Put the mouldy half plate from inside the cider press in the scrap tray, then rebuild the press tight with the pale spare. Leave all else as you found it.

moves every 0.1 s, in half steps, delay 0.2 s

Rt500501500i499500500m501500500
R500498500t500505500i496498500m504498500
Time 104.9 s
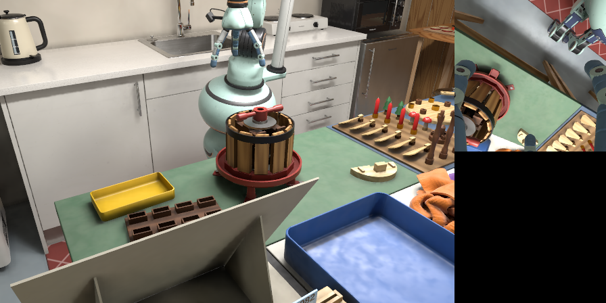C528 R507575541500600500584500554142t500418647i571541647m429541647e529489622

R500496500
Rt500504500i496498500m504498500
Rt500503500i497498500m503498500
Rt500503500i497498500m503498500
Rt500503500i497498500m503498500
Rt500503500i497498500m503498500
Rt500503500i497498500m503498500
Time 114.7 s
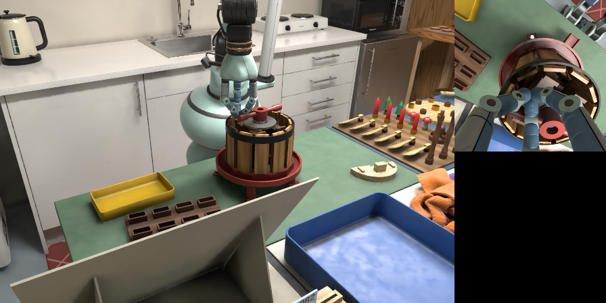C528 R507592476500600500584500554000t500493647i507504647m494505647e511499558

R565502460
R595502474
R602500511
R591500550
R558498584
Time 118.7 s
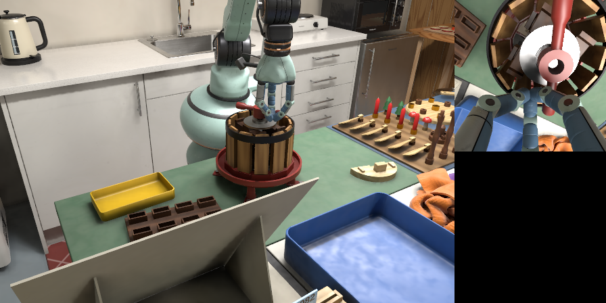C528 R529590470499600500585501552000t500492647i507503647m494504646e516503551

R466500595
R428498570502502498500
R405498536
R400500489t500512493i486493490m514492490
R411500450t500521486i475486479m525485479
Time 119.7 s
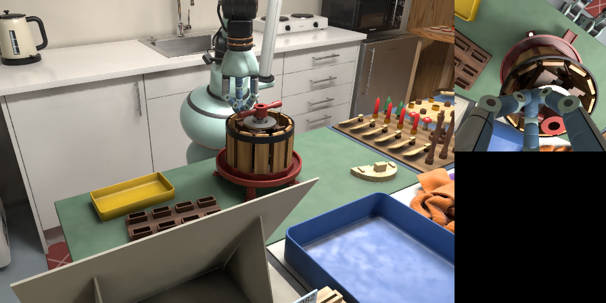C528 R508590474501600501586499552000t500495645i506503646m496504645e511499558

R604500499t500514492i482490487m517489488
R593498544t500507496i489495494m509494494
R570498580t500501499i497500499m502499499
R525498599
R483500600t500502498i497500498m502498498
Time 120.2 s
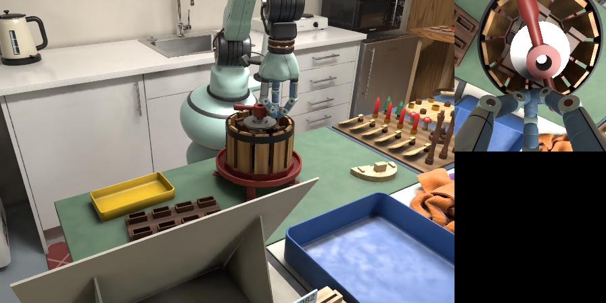C528 R531589473499600500586500551000t500493646i506502646m495504646e517503552

R440498582m503498498
R413498552
R400500507t500506497i492496495m508495495
R405500466t500516491i480489486m519488486
R430500426502502500500t500501501i498499501m501498501
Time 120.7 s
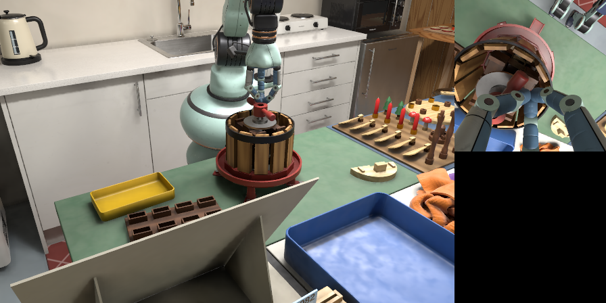C528 R519589493500600499586500551000t500493645i507504646m494505646e514493572

R464502403m501499501
R509502400t500503498i494496496m506496496
R546502409t500516490i479488484m519487485
R562500440t500519488i475486480m523485481
R557500467t500512493i483491488m514490489
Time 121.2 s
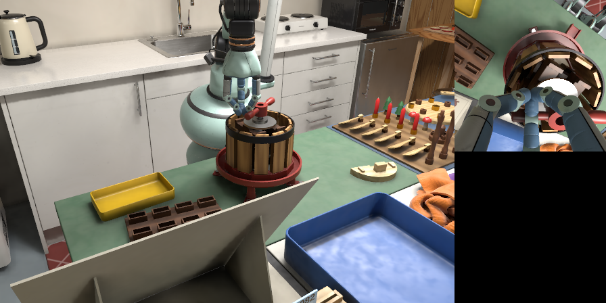C528 R510589472501600501586499550000t500493646i507504647m496505646e511500556

R534484489t500505497i492496495m506495496
R512468498t500501499i497499498m501497499
R502462500
R500466500i496498498
R502480500m502497498
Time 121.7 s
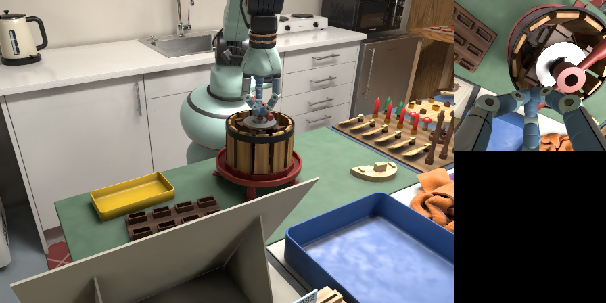C528 R519584465500600500586500550000t500492646i508503646m495504646e514504549

hold
hold
hold
R500500516t500500499i498500498m500498499
R501498534t500489501i509505500m490504501
R505496548t500482500i520512500m479511501
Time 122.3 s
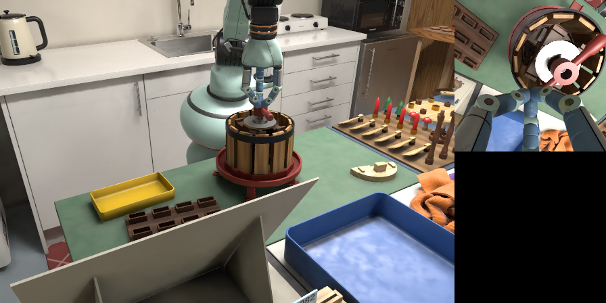C528 R519581465500600500586500550000t500492646i508503647m494504646e514503550

R507496556t500476501i523513501m476513501
R505496548t500482500i517510500m482510500
R501498534m491505500
R500500518i503502500m497502500
hold
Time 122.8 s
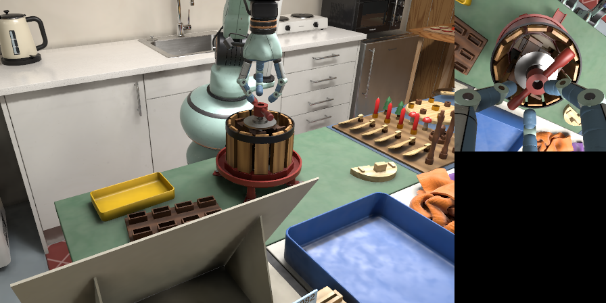C528 R520580477501600500587500550046t500469647i528515647m473515647e514497561

Ri500501500
Rt500501500i499500500m501500500
R500500500500504500500i499500500
R500506500500516502500
R500514500500528502500
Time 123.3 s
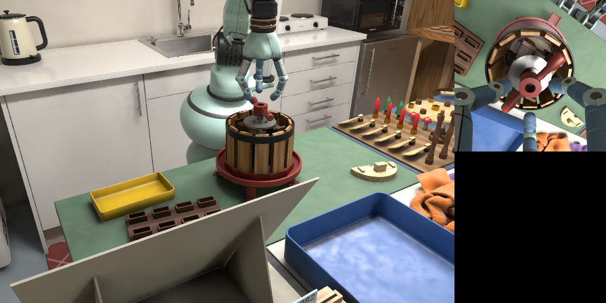C528 R520580480500600500586500550053t500465647i530517646m470517647e514497563

R502526500500530500500
R502536500500526500500
R500534502500514500500
R500526500
R500514500
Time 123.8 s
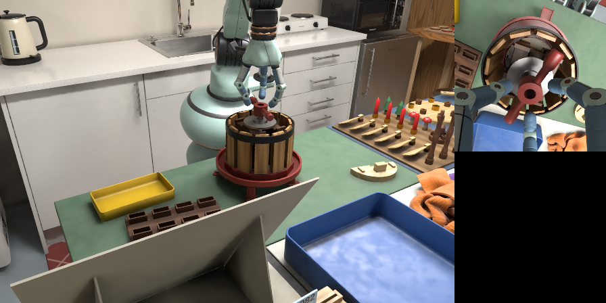C528 R520585480500600500595500530052t500466647i530517646m471517647e514497562

hold
hold
Rt500506500i495497500m505497500
Rt500512500i490494500m511494500
Rt500512500i490494500
Rt500503499i496498499m504498499
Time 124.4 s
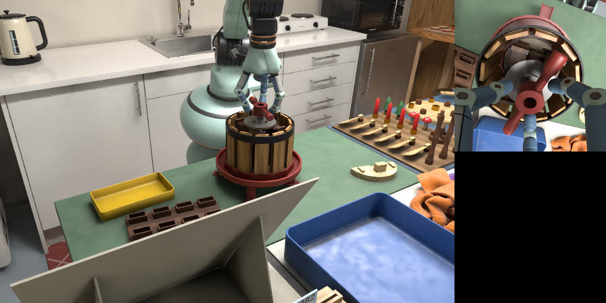C528 R520589480500600500596500529050t500467647i529516646m471516647e514498561

Rt500510496i487492494m514492493
Rt500519490i477486486m525485485
Rt500525486i472483481m530482479
Rt500522488i476485484m527483482
R500494500t500517492i482489490m520486488
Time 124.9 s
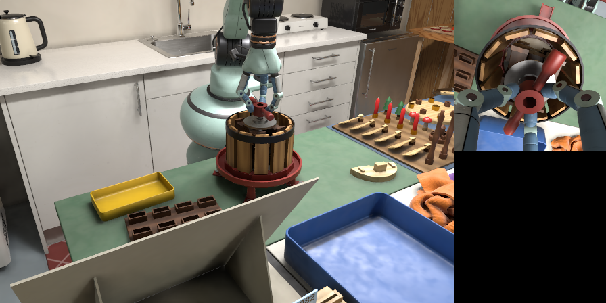C528 R520589480500600500596500529031t500476646i519511645m480512646e514498561

R500476500m519485488
R504456500m519484488
R524456501500498500500
R550466501500494500500
R584492504500488500500t500520490i479487488m522483485
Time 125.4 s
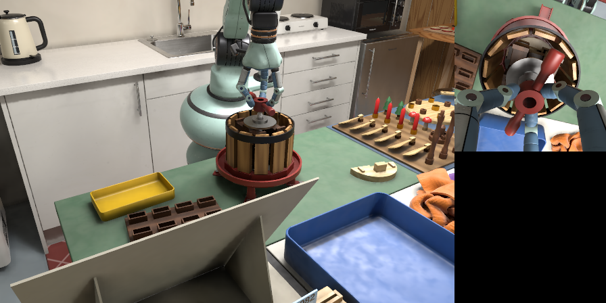C528 R521584480500600500596500529030t500477645i519511645m481513646e514497562

R610516505500484500500t500523488i476485485m525481482
R616542505500484500500t500525486i474484482m528480479
R610560505500484498500m528479480
R598580505500486498500i474484483
R584594504500488498500t500525487m527479480
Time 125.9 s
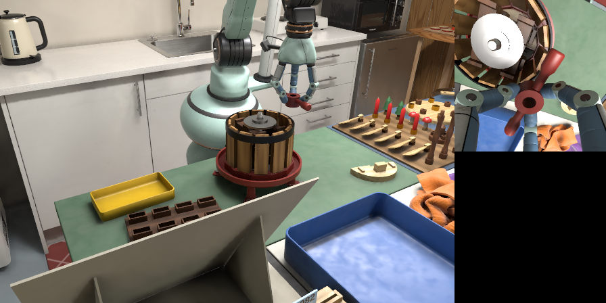C528 R544585480499600500592501539029t500477645i519511645m481512645e520499560

R566604504500490498500
R552614503500492498500
R536620501
R522618501498498500500
R510600502498498500500i475484483m527478479
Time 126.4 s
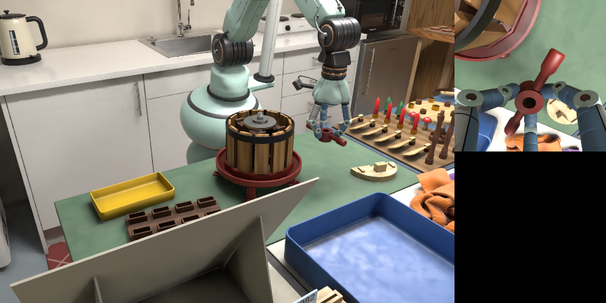C528 R565611481500600501587500549029t500477645i519511645m480512645e531508549

R500576502
R498552500
R498532500
R498514500
R500502500
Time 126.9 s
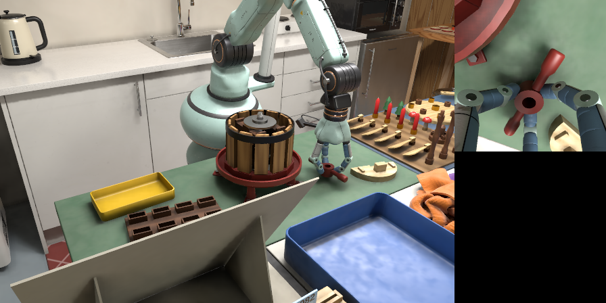C528 R568636481500600500586500550029t500477645i518511645m480512645e537518540

hold
Ri476484484m527478479
R498502500t500519490i481487489m522484486
Rt500507497i493495497m508493496
Rt500499500i501501500m499500500
R500502500t500497500i502502500m497501500
Rt500496500i504503500m496502500
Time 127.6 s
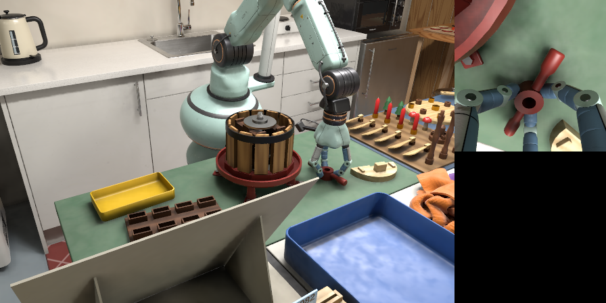C528 R568638482500600500587500550030t500476645i519510645m480512645e538519540

Rt500491501i509506501m491505501
Rt500491501m491505501
Rt500494501m494503501
Ri504502501
hold
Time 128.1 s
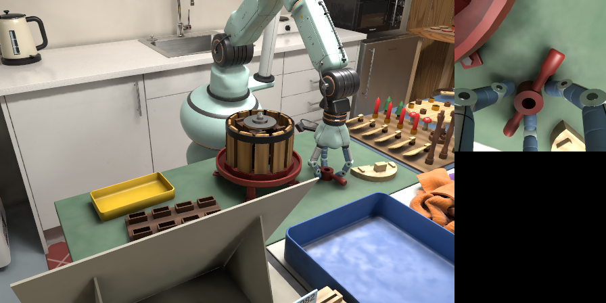C528 R568638482500600500587500550048t500467646i527516646m472516646e538519540

hold
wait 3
R500496500
R500474500
R498444500
R494410500500502500500
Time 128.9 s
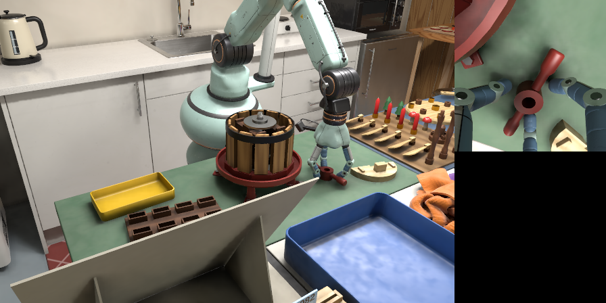C528 R568637482500600500587500550054t500465647i530518647m470517647e538519540

R488386498500506500500
R474378497500512500500
R460378497502520500500
R444384497502528500500
R428392496500534500500
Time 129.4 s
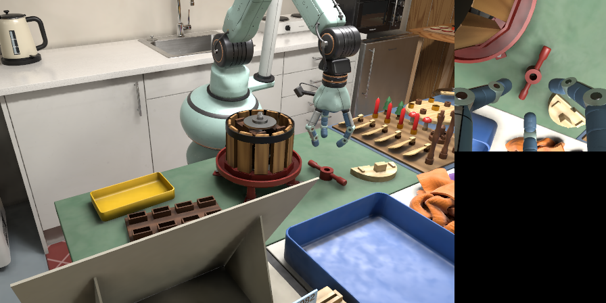C528 R564610481500600499590500544054t500465647i530518647m470517647e531508549

R412406496500540500500
R398424495502546502500
R386444495502554502500
R380466493500556502500
R396502495500548502500
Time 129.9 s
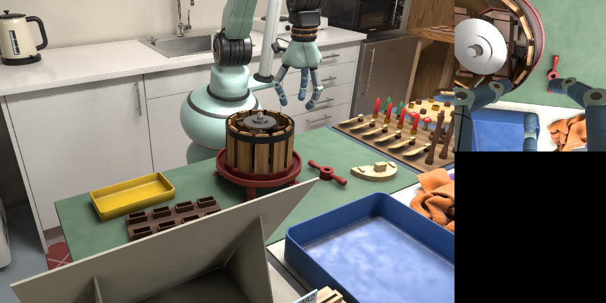C528 R541584480500600500600500508054t500465647i530518647m470517647e520499560

R420534496500538500500
R458550497500520502500
R486550500500506502500
R500532502
hold
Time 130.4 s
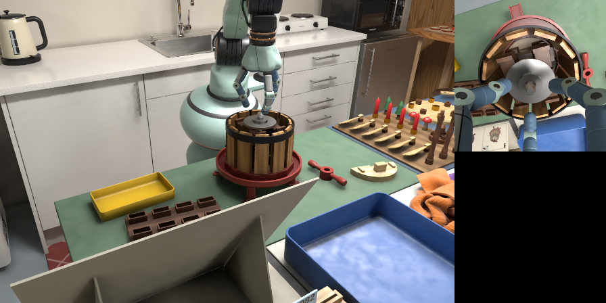C528 R520589479500600500597500474054t500465647i530518647m470517647e514497562

hold
hold
R500502500
R500508500
R500510500
R500510498
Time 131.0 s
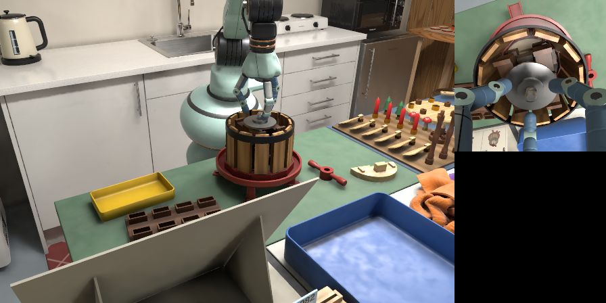C528 R520592480500600500597500474054t500465647i530518647m470517647e514498560

R500512500
R500512500
R500510500
R500510500
R500510500
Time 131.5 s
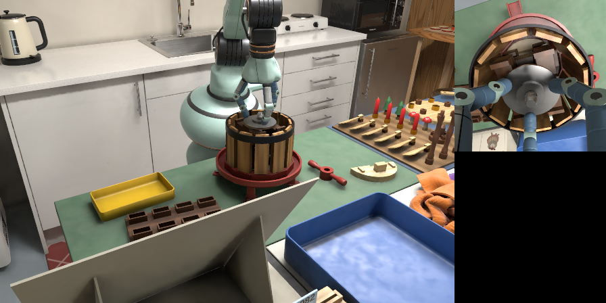C528 R520595480500600500597500474054t500465647i530518647m470517647e514498559

R500500500
Rm500501500
hold
hold
hold
hold
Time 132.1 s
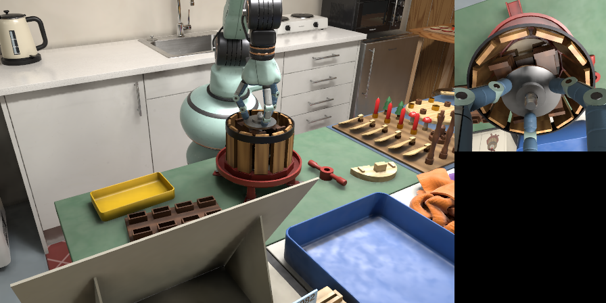C528 R520596480500600500597500474054t500465647i531518646m470518647e514499559

Rt500501500i499499500m501499500
Rt500512500i490494500m510494500
Rt500512500
Rt500512500i490494500m510494500
Rt500504499i496498499m504497499
Rt500510495i486492493m514492493
Rt500519490i475486485m525485485
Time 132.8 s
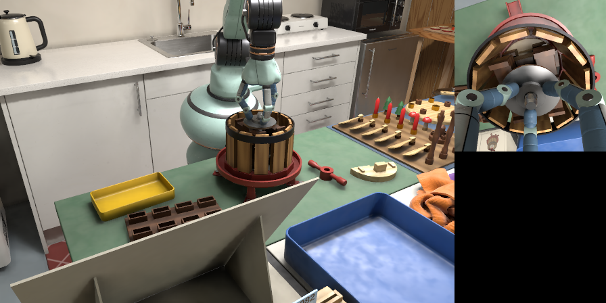C528 R520596480500600500597500474035t500475647i523513647m477513647e514499559

Rt500524486i470483480m530483479
Rt500516491i477487485m524487485
Ri476487484
R500506500t500517491i475486484m525486484
Rt500518490i474486483m526485483
Ri473485482m527485482
R500492500t500519489i473485481m528485481
R500466500
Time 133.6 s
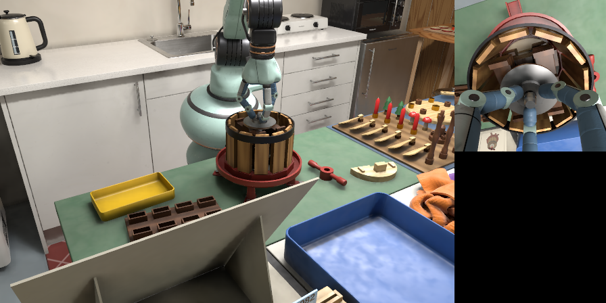C528 R520595480500600499597500474025t500481644i519510645m481510645e514499559

R500436502
R502420504500502500500
R519430523502514500500
R545454547502530500500
R566486570500542500500
